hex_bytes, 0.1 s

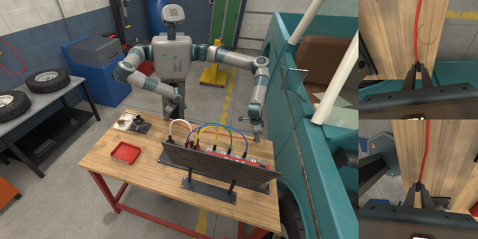R -96 861 964, -31 94 15, -44 0 -90, 17. L 518 864 759, 32 95 -4, 14 0 99, 17. Base. Camera 915, 0 67 74, 100 0 0

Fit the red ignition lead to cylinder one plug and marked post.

8507FB7918168A988EFFF8077B07BC7DC8AB77BFFF800800800
